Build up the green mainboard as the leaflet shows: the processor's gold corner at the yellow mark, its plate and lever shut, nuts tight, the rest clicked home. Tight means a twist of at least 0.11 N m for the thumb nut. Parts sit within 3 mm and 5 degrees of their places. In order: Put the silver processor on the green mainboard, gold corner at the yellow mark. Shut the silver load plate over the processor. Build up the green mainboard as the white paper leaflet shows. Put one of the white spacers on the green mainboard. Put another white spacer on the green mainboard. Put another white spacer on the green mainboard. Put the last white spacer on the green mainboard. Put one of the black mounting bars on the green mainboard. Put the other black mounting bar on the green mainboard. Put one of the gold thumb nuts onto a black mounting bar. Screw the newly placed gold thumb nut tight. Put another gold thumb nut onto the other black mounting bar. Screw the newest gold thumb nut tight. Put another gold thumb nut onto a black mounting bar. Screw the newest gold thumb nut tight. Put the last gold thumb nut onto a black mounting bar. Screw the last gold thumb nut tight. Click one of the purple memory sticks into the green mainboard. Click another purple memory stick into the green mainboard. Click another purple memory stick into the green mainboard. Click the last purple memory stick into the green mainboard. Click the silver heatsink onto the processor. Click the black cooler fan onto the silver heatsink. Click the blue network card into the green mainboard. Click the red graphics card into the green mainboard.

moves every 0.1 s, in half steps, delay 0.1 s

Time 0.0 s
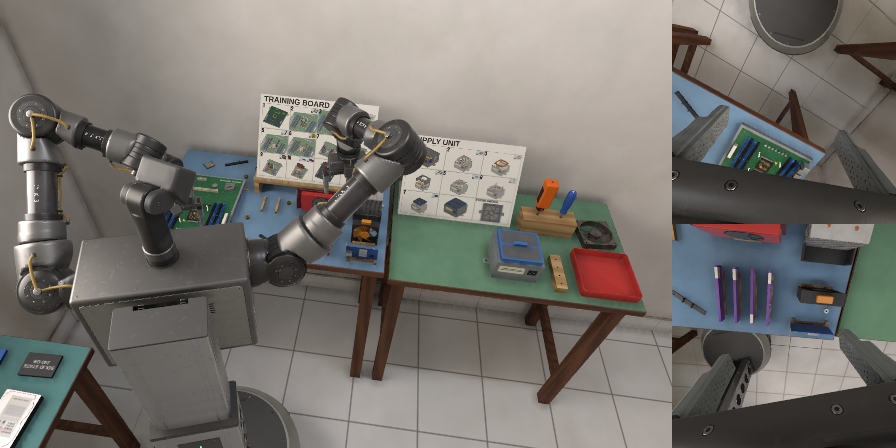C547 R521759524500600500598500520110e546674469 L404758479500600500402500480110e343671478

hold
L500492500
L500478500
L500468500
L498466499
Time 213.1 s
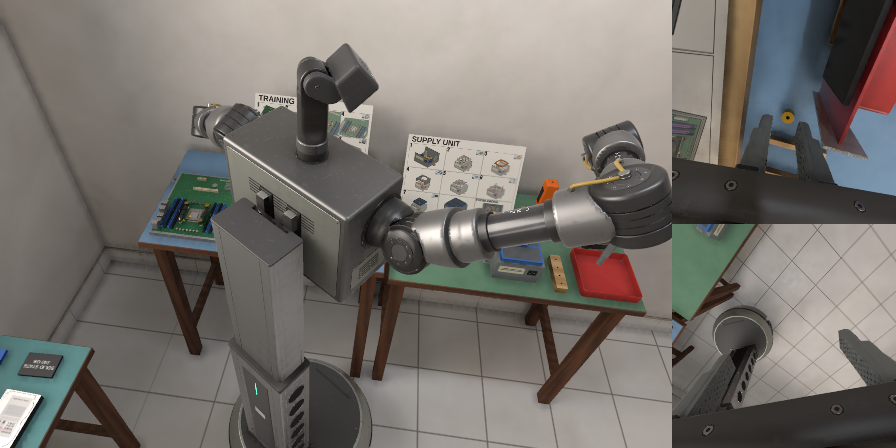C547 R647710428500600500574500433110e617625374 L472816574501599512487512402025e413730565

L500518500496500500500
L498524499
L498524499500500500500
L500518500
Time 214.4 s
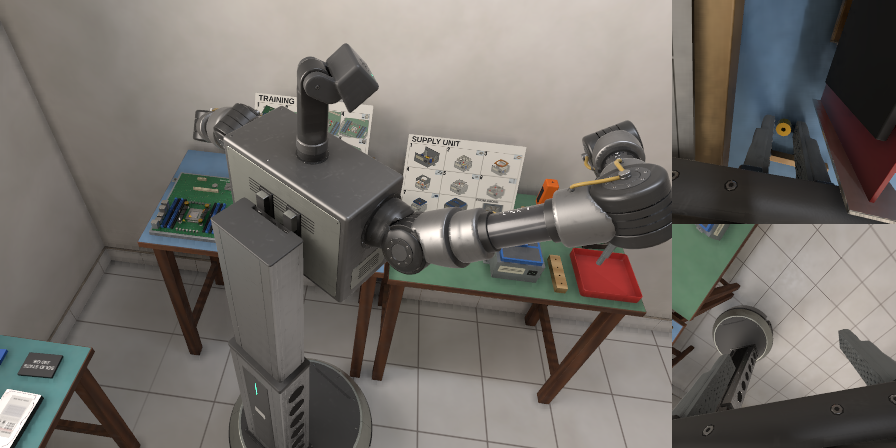C547 R647710428500600500574500433110e617625374 L472823574501600509487509401015e414733563

hold
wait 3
L490488502
L478474502500498500500
L469468499501488498500
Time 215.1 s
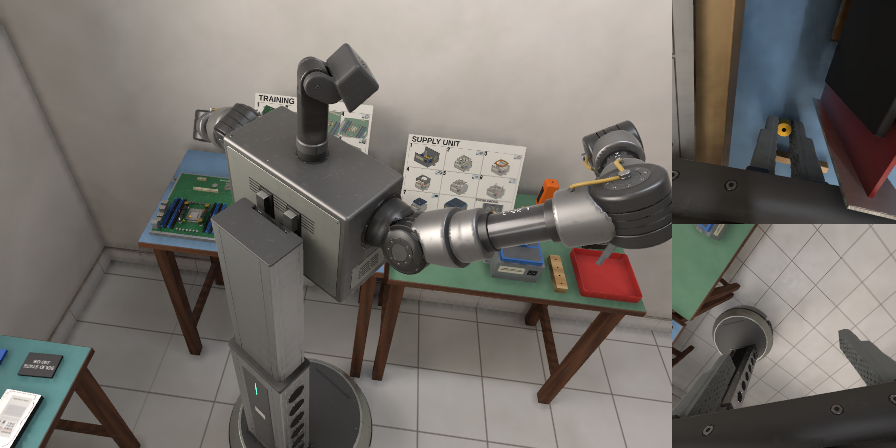C547 R647710428500600500574500433110e617625374 L472822574501600509487509401014e413732563

L461468493499472497500
L455472487498446495500
L449478484498424495500
L449486482497414494500
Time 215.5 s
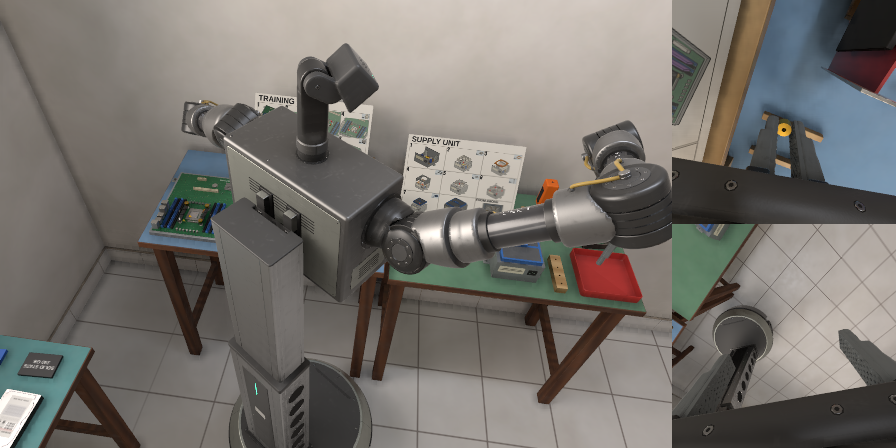C547 R647710428500600500574500433110e617625374 L463816573501600509511509401014e405725563

L449488482498412492500
L449488482498410492500
L447488481498408492500
L447490481497408494500
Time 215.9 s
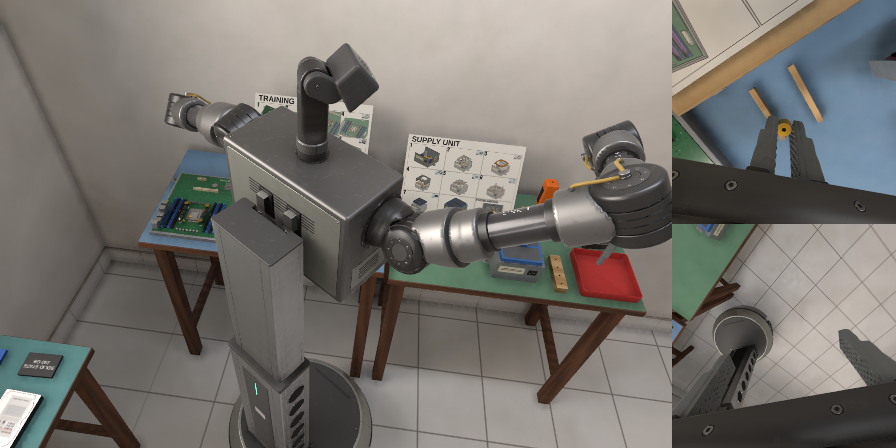C547 R647710428500600500574500433110e617625374 L452813569501600508570505429014e396717560

L447490481497408494500
L449490482498410495500
L447490481498408495500
L447490481496410495500
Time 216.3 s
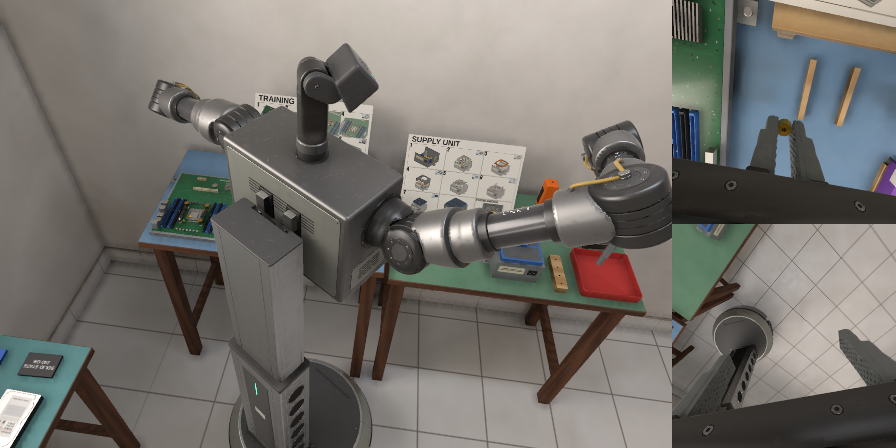C547 R647710428500600500574500433110e617625374 L441810565501600507600500491014e388706558

L447490481496410495500
L445492480496408495500
L447494481497408496500
L447492481497408496500
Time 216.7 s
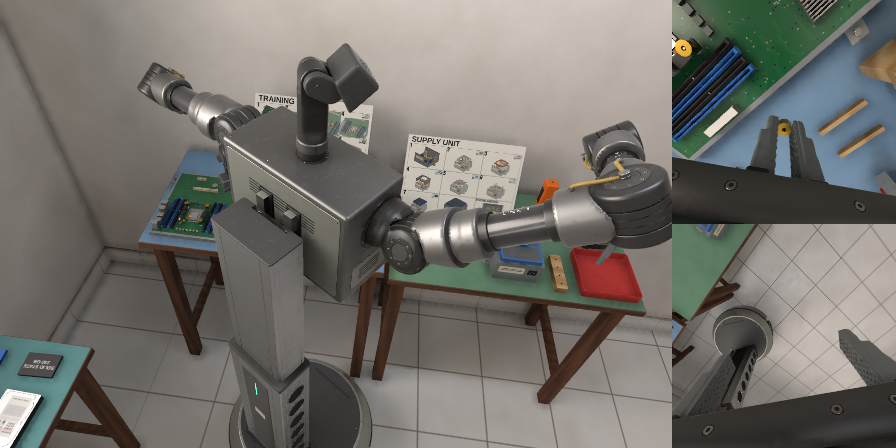C547 R647710428500600500574500433110e617625374 L429808560501600505582497557014e385693558

L447492481497410496500
L447494481497410496500
L447496481499408497500
L447496481498408499500
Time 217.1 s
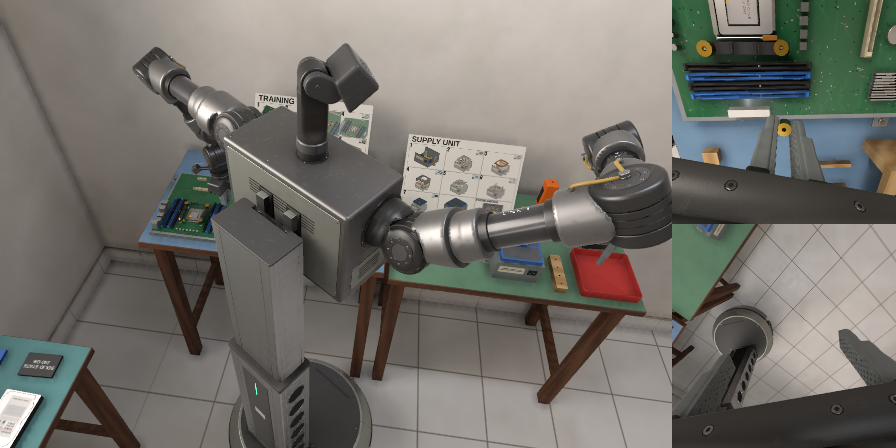C547 R647710428500600500574500433110e617625374 L417807556501600503527497596014e385683559

L445496480496410498500
L444496481496410498500
L446496482498408499500
L447496481500408500500
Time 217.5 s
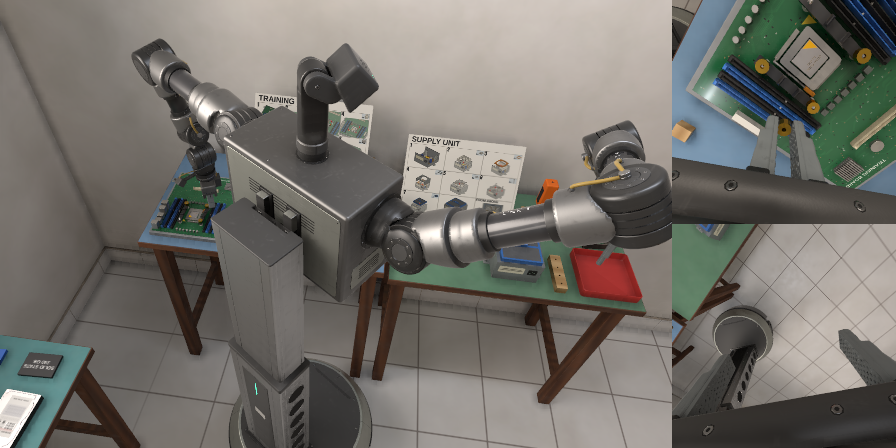C547 R647710428500600500574500433110e617625374 L405806552500600501459499591014e386677559

L445498480498408499500
L445498480498410499500
L447500481500408500500
L449500482500410500500
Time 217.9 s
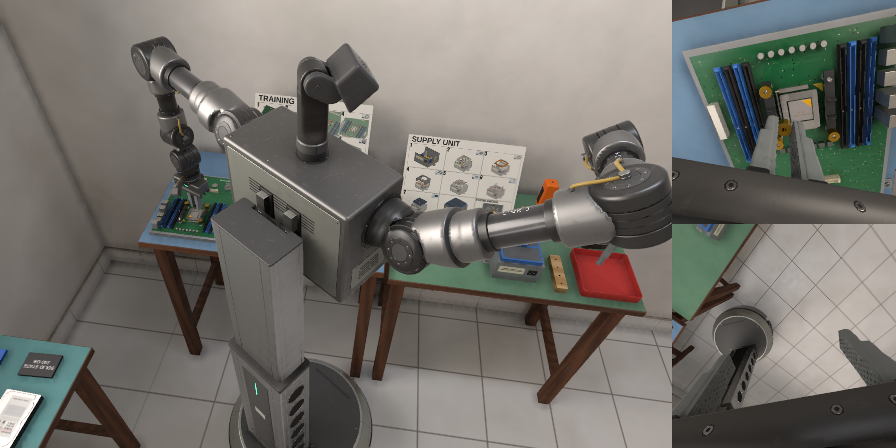C547 R647710428500600500574500433110e617625374 L394806547500600500410500543014e386674559

L449502482500414500500
L456502485500426500500
L465506488500442500500
L478514490500462500500
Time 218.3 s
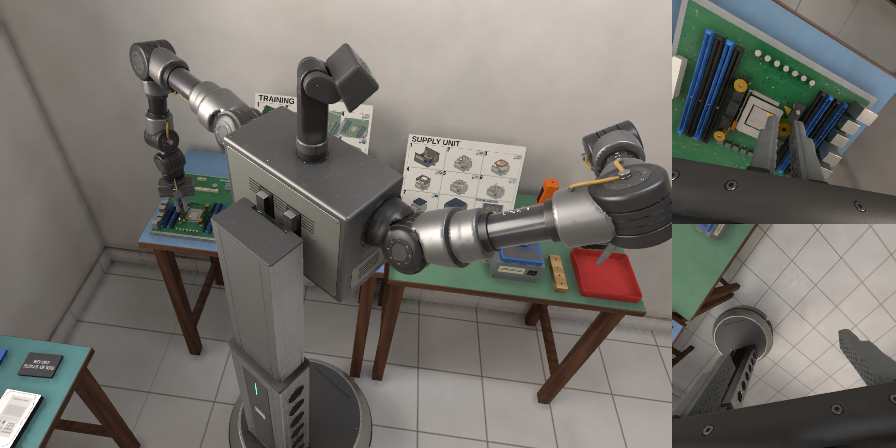C547 R647710428500600500574500433110e617625374 L383806544500600500402500481014e385675558

L488522493500478500500
L495522497
L499516502
L500512500
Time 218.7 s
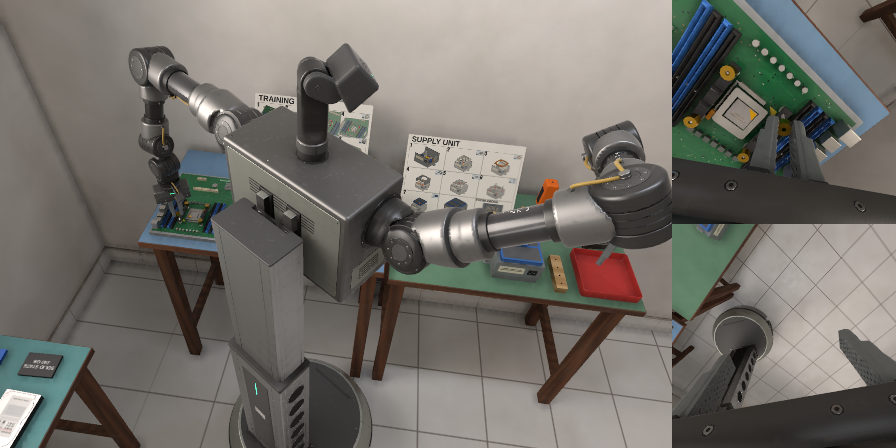C547 R647710428500600500574500433110e617625374 L379810542500600500408500462014e383679557

L500506500
hold
hold
L500500500500498500500
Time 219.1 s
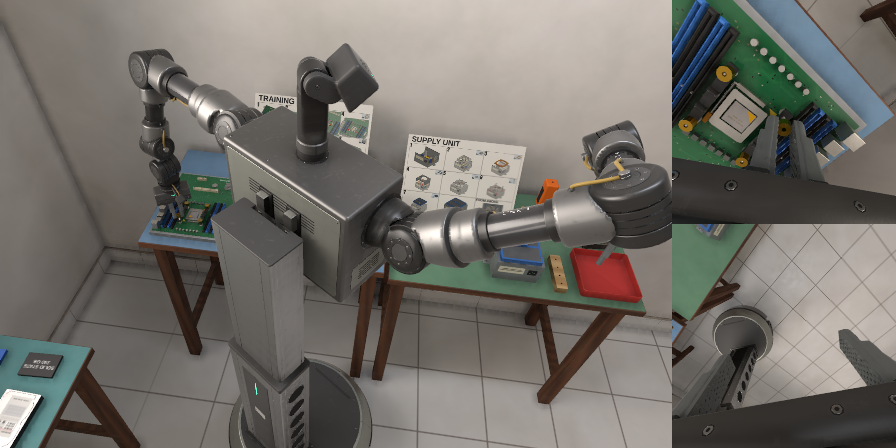C547 R647710428500600500574500433110e617625374 L379812542500600500408500462014e383681557

L500502500
L503504499
L503506499
L500508500
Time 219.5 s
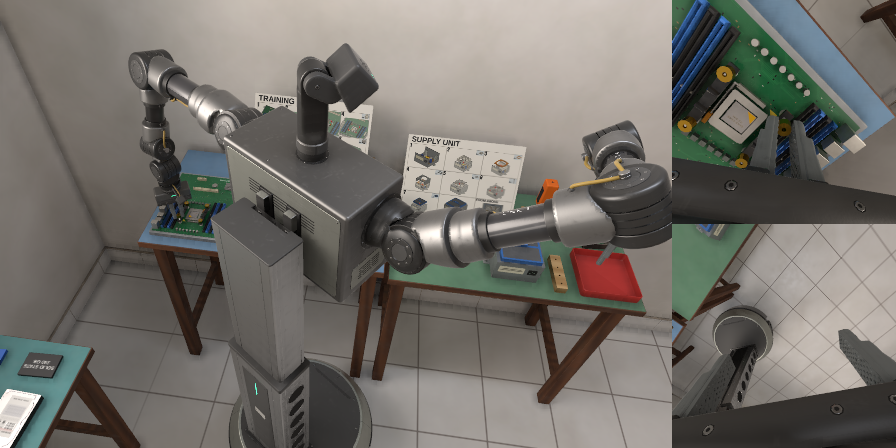C547 R647710428500600500574500433110e617625374 L380812542500600500408500461014e383681557

L500508500
L501508498
L500510500
L500508500
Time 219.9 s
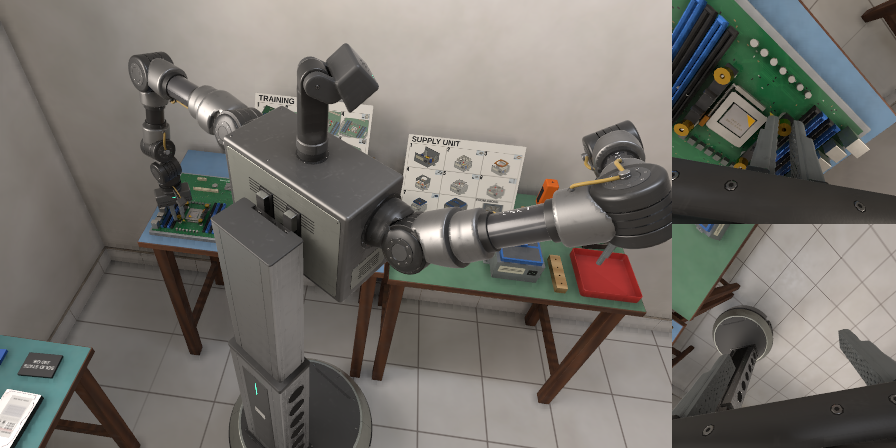C547 R647710428500600500574500433110e617625374 L380814542500600500408500461014e383683556

L500504500
hold
hold
L500502500500550500500
L500502500500600500500
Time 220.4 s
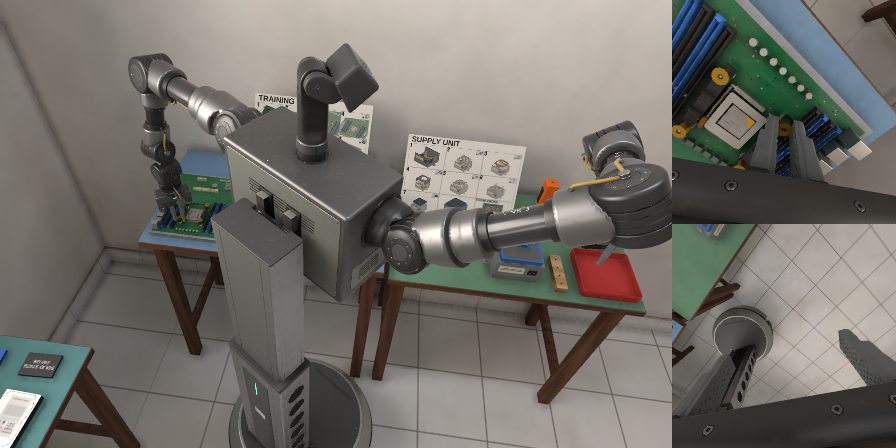C547 R647710428500600500574500433110e617625374 L380815543500600500408500461014e382684556

L500502500500616500500
L500502500500616500500
L500502500500618500500
L500502500500618500500
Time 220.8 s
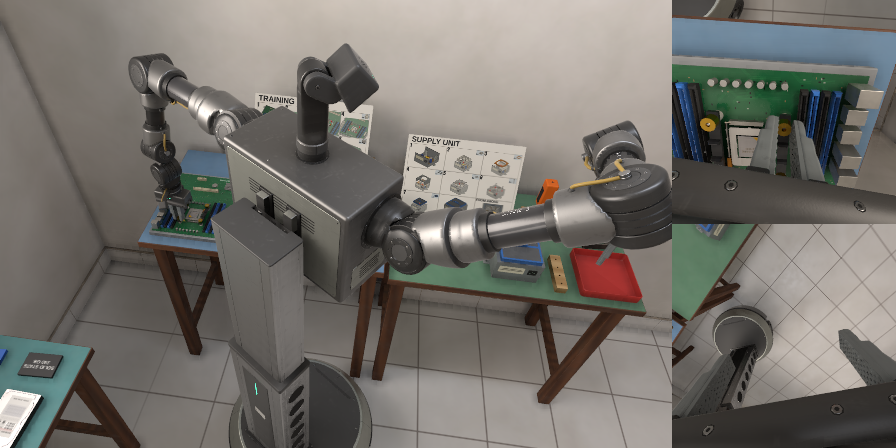C547 R647710428500600500574500433110e617625374 L380815543500600500408500539014e382684556

L500502500500618500500
L500502500500620500500
L500502500500618500500
L500502500500620500500
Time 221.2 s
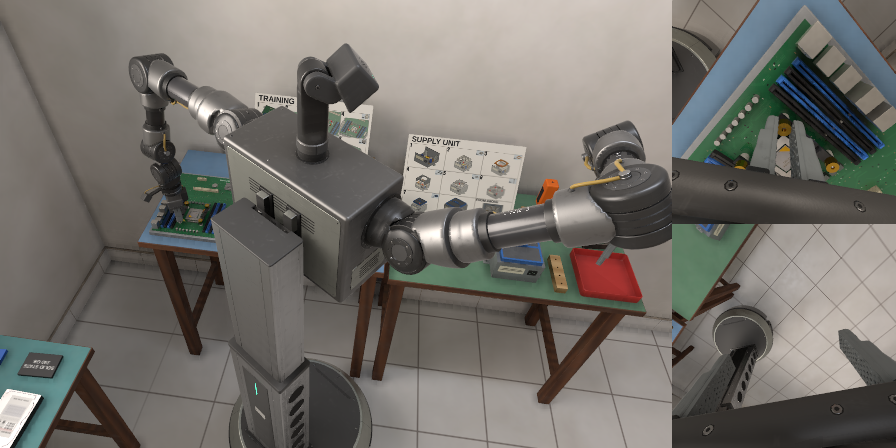C547 R647710428500600500574500433110e617625374 L380815543500600500472500596014e383684556

L500502500500618500500
L500502500500618500500
L500502500500620500500
L500502500500620500500
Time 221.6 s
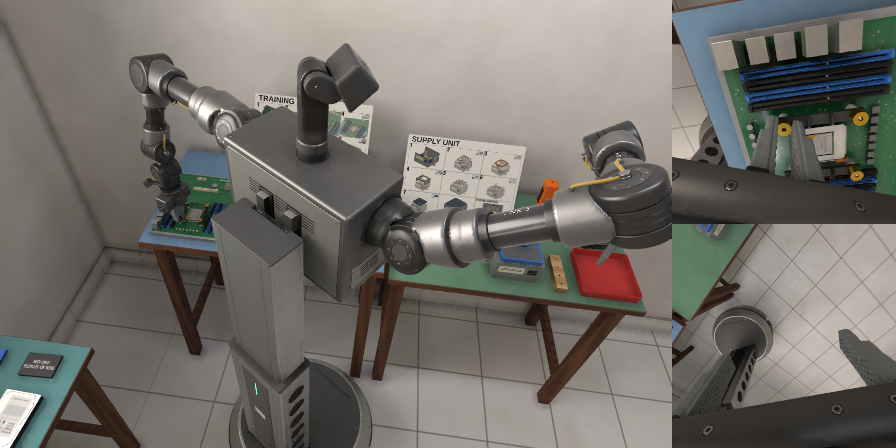C547 R647710428500600500574500433110e617625374 L380815543500600500557500582014e383684556

L500502500500618500500
L500502500500618500500
L500502500500618500500
L500502500500620500500
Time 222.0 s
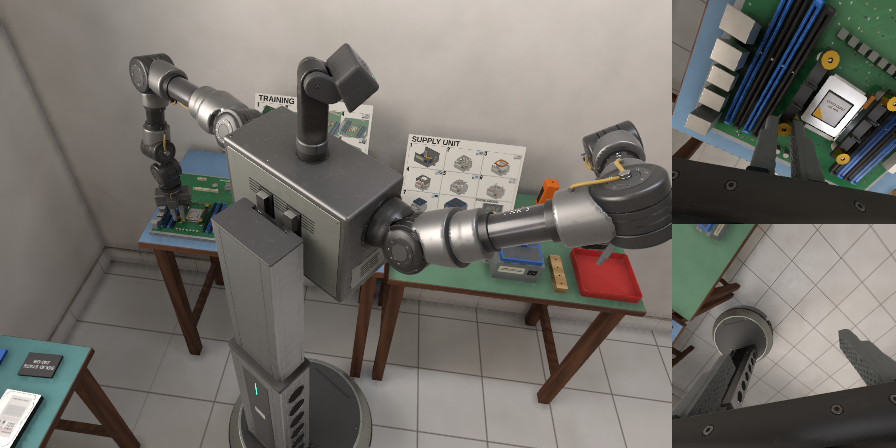C547 R647710428500600500574500433110e617625374 L380815543500600500600500507014e383684556

L500502500500620500500
L500502500500618500500
L500502500500618500500
L500502500500618500500
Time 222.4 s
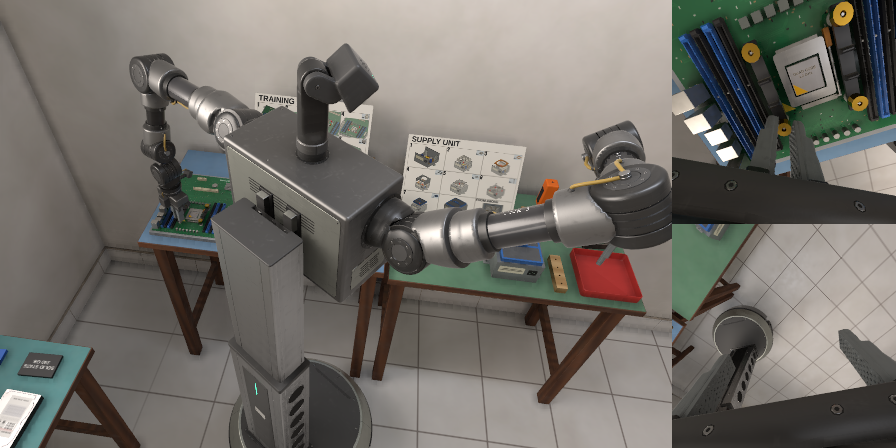C547 R647710428500600500574500433110e617625374 L380815543500600500568500426014e383684557

L500502500500618500500
L500502500500612500510
L500502500500568500507
L500502500500526500500
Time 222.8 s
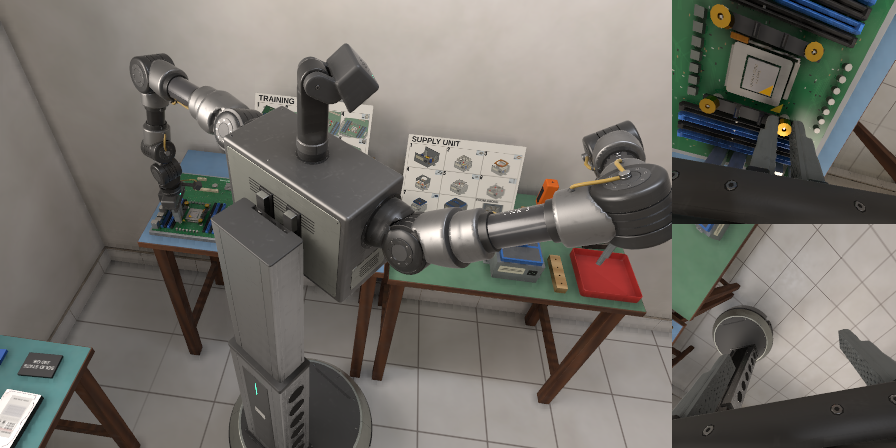C547 R647710428500600500574500433110e617625374 L380815543500600500488500401014e383684557

hold
L500500500500492500500
L500498500500450500500
L500498500500406500500
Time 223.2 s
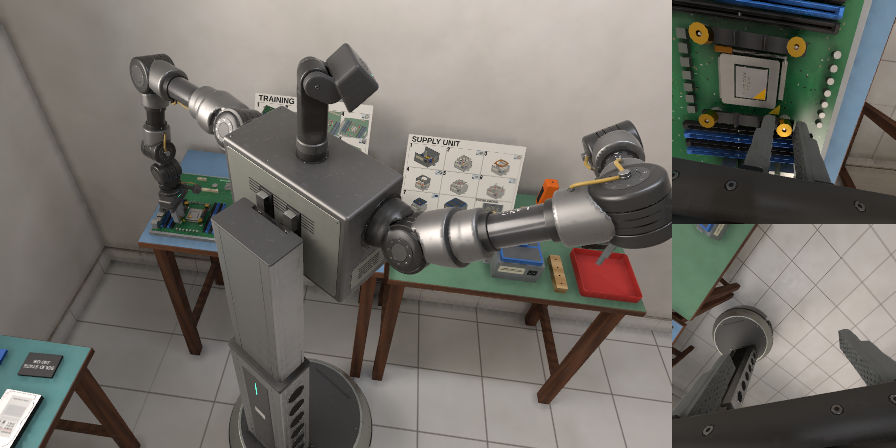C547 R647710428500600500574500433110e617625374 L380815543500600500479500402021e383684557

L500500500500386500500
L498500499500382500500
L498500499500382500500
L500500500500382500500
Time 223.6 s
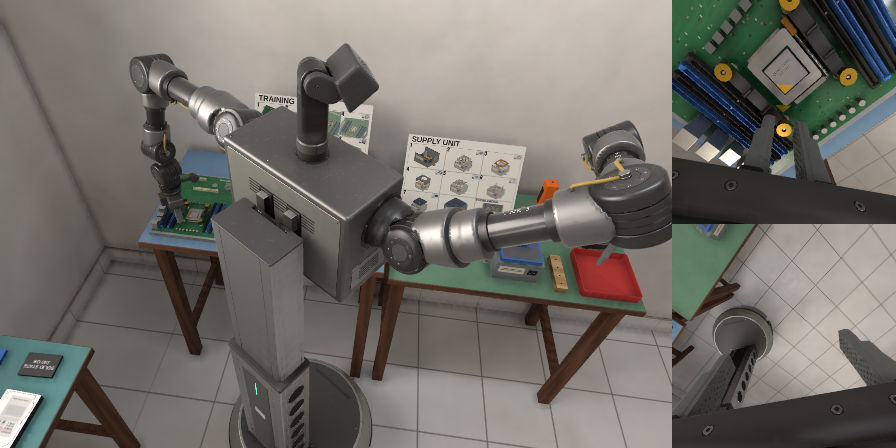C547 R647710428500600500574500433110e617625374 L379815542500600500555500416021e383684556

L502500501500384500500
L500500500500382500500
L501500498499382502500
L501500498499382502500
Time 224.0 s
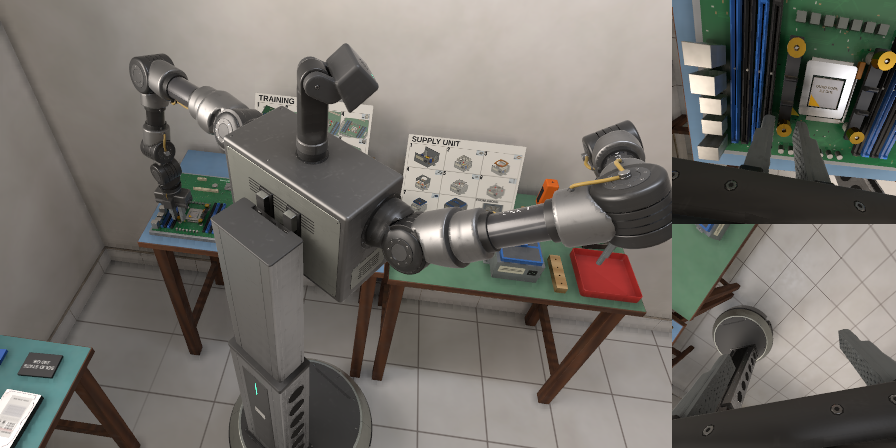C547 R647710428500600500574500433110e617625374 L379815543501600500599499489021e383684556

L500500500502382501500
L500500500502382501500
L500500500500384500500
L500500500500384500500
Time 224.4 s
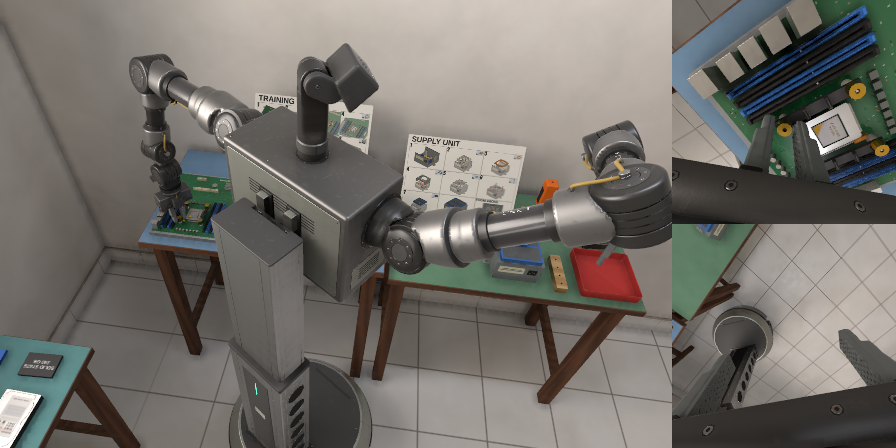C547 R647710428500600500574500433110e617625374 L380815542500600500570500571021e383684556

L500500500500382500500
L500500500500384500500
L500500500500382500500
L500500500500382500500
